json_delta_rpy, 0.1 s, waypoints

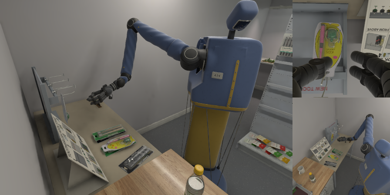R 331 -902 1055, 78 -55 -30, 59 80 6, 32, tips 0 -28 177, 15 27 178, -15 27 178. Base. Camera 1246 -245 1582, -87 -23 -43, -26 96 2

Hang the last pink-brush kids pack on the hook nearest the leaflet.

{"arm": {"position": {"x": 6.9, "y": 43.7, "z": 2.9}, "rotation": {"roll": 6.4, "pitch": 8.4, "yaw": 1.0}, "grip": 0.20, "thumb": {"thumb_x": 0.0, "thumb_y": 0.7, "thumb_z": 0.0}, "index": {"index_x": 0.0, "index_y": 0.1, "index_z": -0.1}, "middle": {"middle_x": 0.0, "middle_y": -0.4, "middle_z": -0.1}}, "base": {"forward": 0.0, "left": 0.5, "turn_left": 0.0}}
